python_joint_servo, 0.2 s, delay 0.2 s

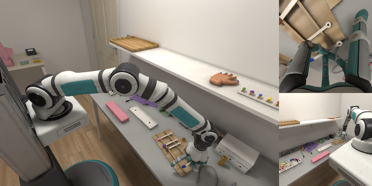R joints 51 67 59 0 53 54, 494 -538 53, 0 0 -100, -26 -97 0, 7, tips 0 -11 133, 104 -34 137, 7 9 133, -7 9 132, -104 -34 136. Torso joints 749. Base. Camera 17 -599 745, 58 59 -57, 73 -68 4
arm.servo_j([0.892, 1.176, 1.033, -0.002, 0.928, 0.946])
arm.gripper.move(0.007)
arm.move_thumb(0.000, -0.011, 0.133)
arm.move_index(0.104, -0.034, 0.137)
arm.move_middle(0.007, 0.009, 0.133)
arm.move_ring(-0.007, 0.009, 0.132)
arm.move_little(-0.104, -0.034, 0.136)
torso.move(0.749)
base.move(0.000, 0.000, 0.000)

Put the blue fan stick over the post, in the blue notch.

arm.servo_j([0.817, 0.869, 1.492, -0.002, 0.629, 0.845])
arm.gripper.move(0.000)
arm.move_thumb(0.000, -0.009, 0.132)
arm.move_index(0.107, -0.034, 0.134)
arm.move_middle(0.005, 0.008, 0.132)
arm.move_ring(-0.006, 0.008, 0.132)
